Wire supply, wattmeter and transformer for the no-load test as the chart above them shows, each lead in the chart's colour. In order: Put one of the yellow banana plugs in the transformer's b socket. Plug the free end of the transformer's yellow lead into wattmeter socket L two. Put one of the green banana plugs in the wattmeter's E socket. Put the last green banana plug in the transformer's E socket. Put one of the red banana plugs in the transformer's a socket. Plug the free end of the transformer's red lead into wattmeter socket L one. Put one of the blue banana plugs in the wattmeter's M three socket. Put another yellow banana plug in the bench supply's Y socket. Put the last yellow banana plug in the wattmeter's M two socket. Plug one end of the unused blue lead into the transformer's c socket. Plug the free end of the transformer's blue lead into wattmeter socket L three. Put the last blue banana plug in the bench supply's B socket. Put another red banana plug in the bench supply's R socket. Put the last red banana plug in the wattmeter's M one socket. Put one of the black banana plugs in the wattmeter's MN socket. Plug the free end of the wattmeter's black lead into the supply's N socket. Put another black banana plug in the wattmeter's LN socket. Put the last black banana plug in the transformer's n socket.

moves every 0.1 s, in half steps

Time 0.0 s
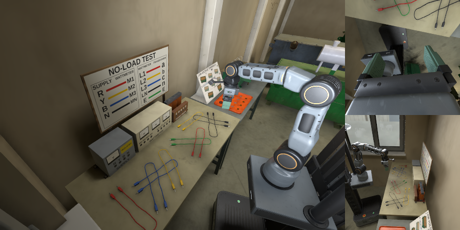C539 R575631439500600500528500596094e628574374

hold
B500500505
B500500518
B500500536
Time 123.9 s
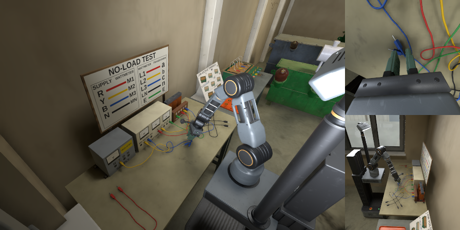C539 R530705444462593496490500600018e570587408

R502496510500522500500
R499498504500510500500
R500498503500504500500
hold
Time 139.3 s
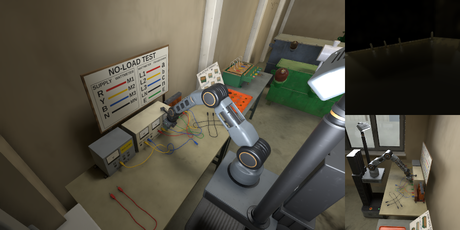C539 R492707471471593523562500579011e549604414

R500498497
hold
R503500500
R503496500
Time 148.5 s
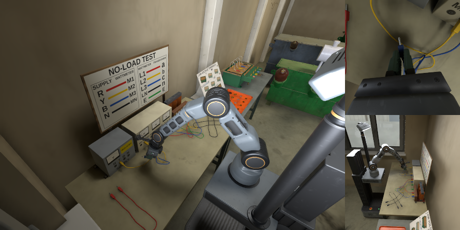C539 R465699399463593503510501599011e543593383

R442498462501548501500
R441500463500550500500
R434500462500556500500
R428512468500554500500
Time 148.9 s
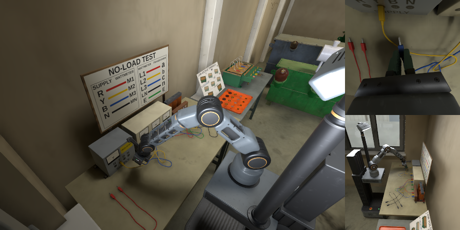C539 R452699391467593517547500588011e535599376

R429532485500544500500
R441542504500528500500
R461536512500514503500
R482524510500504503500
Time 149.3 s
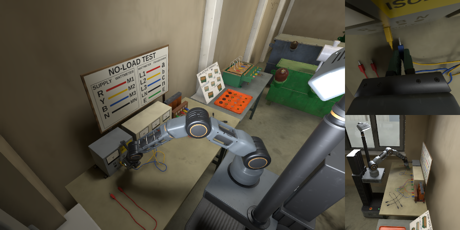C539 R441706391470593523562500579011e525612374

R493512507
R496506504
hold
hold
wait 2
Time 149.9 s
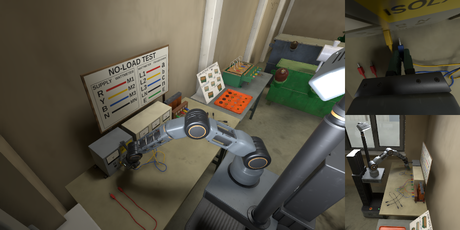C539 R440707392470593523562500579011e524613374

hold
R500500503
R500498506
R499496510
R499496513
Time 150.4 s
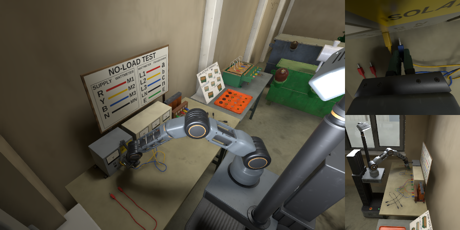C539 R440707393470593523561500579011e524613375

R497496511
R497496511
R496498510
R495500509
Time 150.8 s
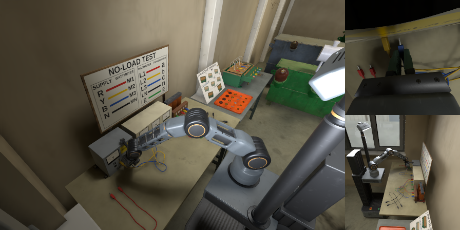C539 R439706395470593523561500579011e524614376

R493500507
R493498507
R493498507
R492500509
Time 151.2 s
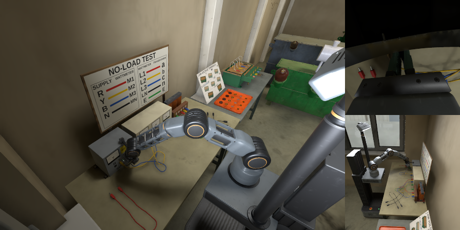C539 R438706397470593523562500579011e524615377

R492500506
hold
hold
R496500504
R495500506
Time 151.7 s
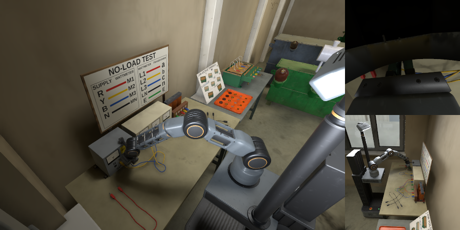C539 R437706397471593523561500579011e523616377

R492500509
R492500509
R490500510
R488500510
